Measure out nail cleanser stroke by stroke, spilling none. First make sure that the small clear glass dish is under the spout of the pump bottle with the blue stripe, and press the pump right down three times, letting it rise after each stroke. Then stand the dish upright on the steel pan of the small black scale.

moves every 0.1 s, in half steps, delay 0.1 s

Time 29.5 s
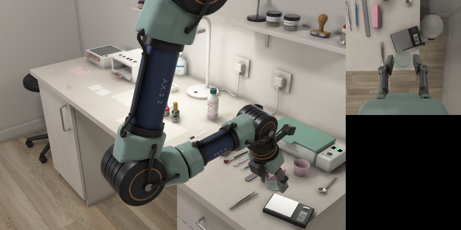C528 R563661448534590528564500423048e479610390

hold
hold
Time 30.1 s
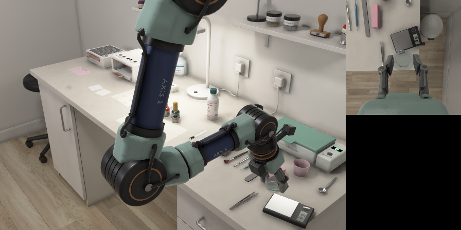C528 R563661448534590528564500423048e479610390

hold
hold
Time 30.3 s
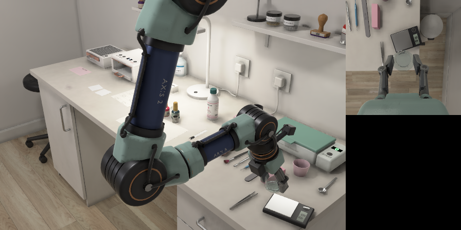C528 R563661448534590528564500423048e479610390

R507510507
R516524516
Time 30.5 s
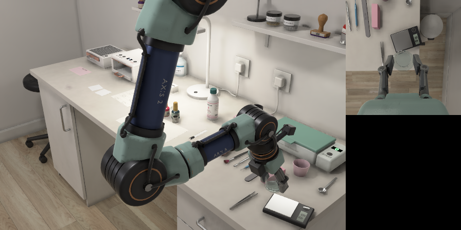C528 R563661448534590528564500423048e479610390

R527538527
R535548534
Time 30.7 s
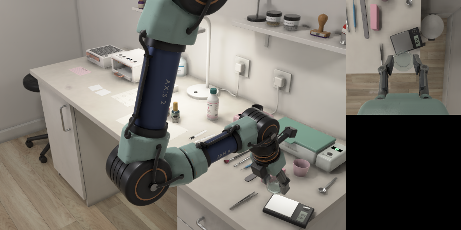C528 R566664450534590528564500423048e481611391

R537552535
R532548531
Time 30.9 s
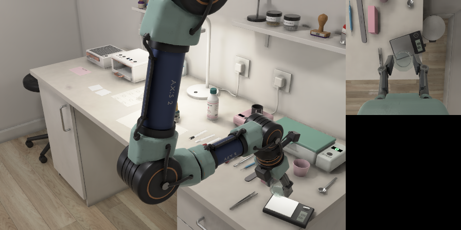C528 R571672455534590528564500423048e489613395

R522542524
R516536516
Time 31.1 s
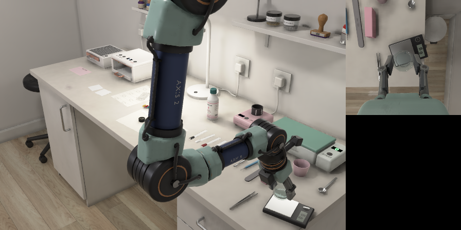C528 R573675457534590528564500423048e491613396

R509530509
R506528505
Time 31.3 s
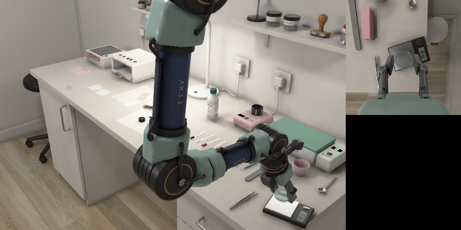C528 R575680459534590528564500423048e494614398

R502526503
R501522502
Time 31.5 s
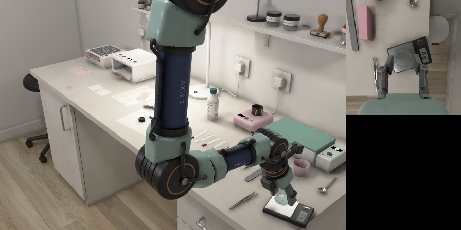C528 R575683459534590528564500423048e495614399

R499512498
R499504498
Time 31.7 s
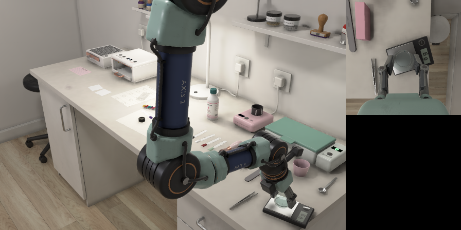C528 R575685459534590528564500423048e495614399

hold
hold
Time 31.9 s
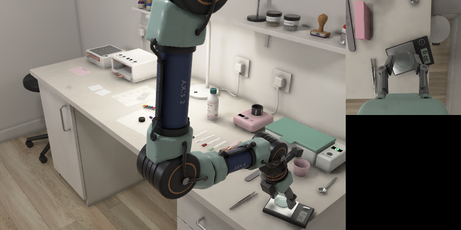C528 R575685459534590528564500423048e495614399

R500500500500500500530
hold
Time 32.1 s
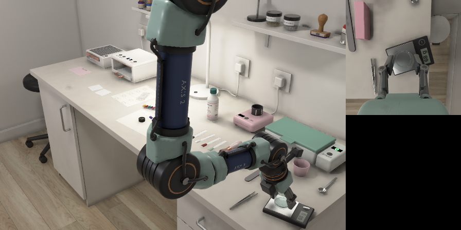C528 R575685459534590528564500423048e495614399

hold
hold
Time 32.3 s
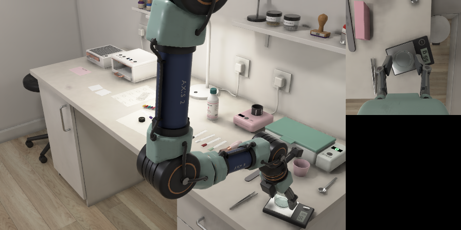C528 R575685459534590528564500423062e495614399

hold
hold
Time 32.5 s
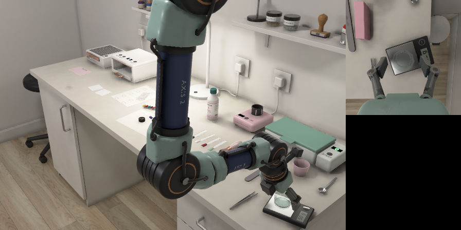C528 R575685459534590528564500423078e495614399

R495492496498500501500
R485478489
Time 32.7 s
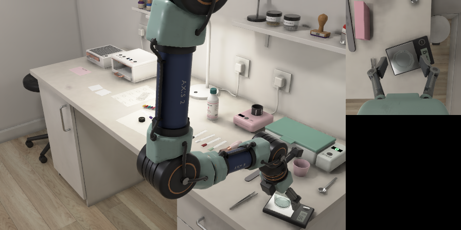C528 R575685459534590528564500423078e495614399

R471460477496500505500
R457442464494500509500
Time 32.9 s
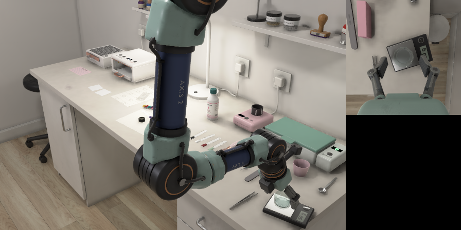C528 R573681457533590527564500423078e493614398

R455434461494500509500
R456436463495502506500
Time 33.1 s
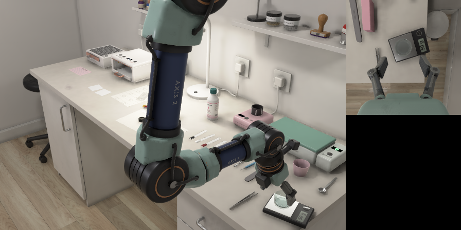C528 R568674453530592525564500423078e489613395

R465448471495502506500
R475464479
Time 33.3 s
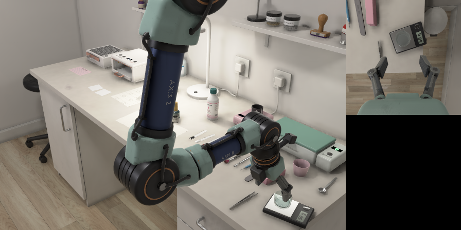C528 R562666449528593523564500423078e484611391

R486478488498500504500
R494492495
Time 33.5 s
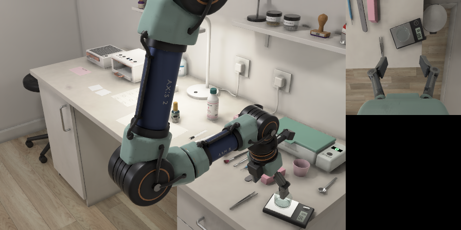C528 R561664447527594523564500423078e483611391

hold
hold
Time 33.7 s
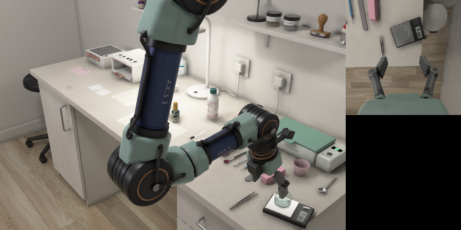C528 R560664447526594522564500423078e482611391

hold
hold
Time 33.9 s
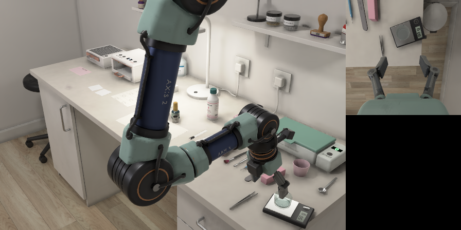C528 R560664447526594522564500423078e482611391

hold
hold
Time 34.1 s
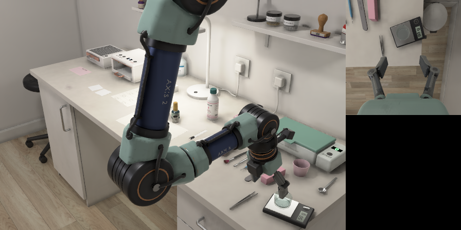C528 R560664447526594522564500423078e482611391

hold
hold
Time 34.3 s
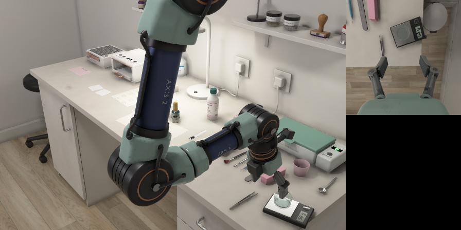C528 R560664447526594522564500423078e482611391

hold
hold
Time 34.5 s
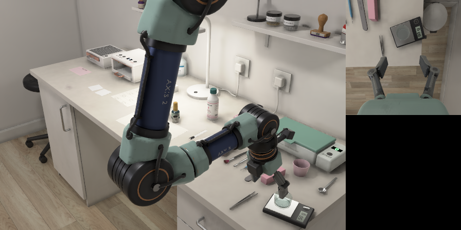C528 R560664447526594522564500423078e482611391

hold
hold
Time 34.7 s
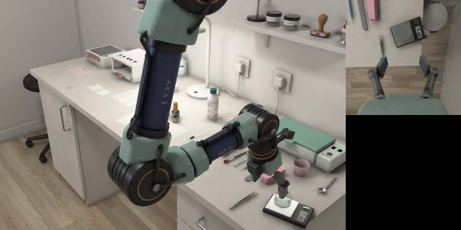C528 R560664447526594522564500423078e482611391

hold
hold
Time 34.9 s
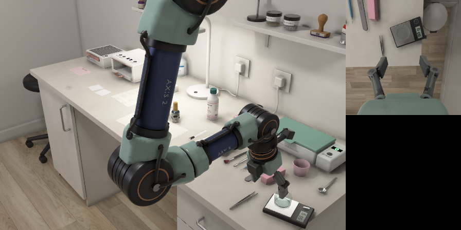C528 R560664447526594522564500423078e482611391

hold
hold
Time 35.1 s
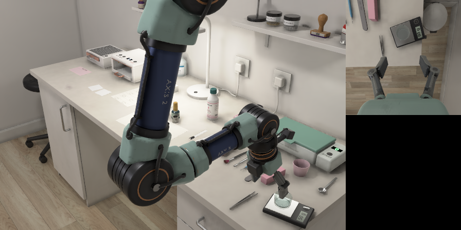C528 R560664447526594522564500423078e482611391

done
